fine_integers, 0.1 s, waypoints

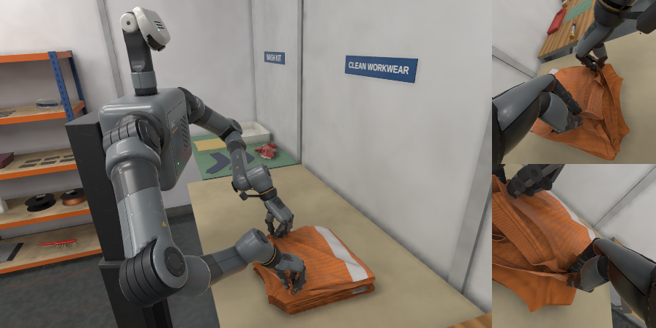R 439 -133 91, 6 1 -100, 95 29 6, 2, tips 15 34 125, 24 51 125, 6 54 126, -13 48 121. L 409 21 157, -10 5 -99, -79 60 11, 2, tips 16 -27 123, 23 -44 122, 6 -47 124, -13 -48 121. Base. Camera 358 -856 791, -4 92 -38, 100 2 -6
43866,-13297,9097,18428,24928,727,224,1462,3376,12470,2381,5100,12511,560,5400,12613,-1261,4759,12100,40925,2125,15662,13642,-27568,-1411,169,1555,-2714,12349,2322,-4394,12248,560,-4672,12442,-1262,-4777,12132,0,0,0

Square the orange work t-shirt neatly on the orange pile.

43864,-13345,8998,18422,24902,761,0,1792,5203,11912,2281,4202,12211,560,4690,12285,-1313,4827,12099,39308,2889,14462,14922,-26474,-2349,0,1825,-3921,12038,2325,-4035,12073,560,-4400,12337,-1311,-4809,12097,-3,0,-3
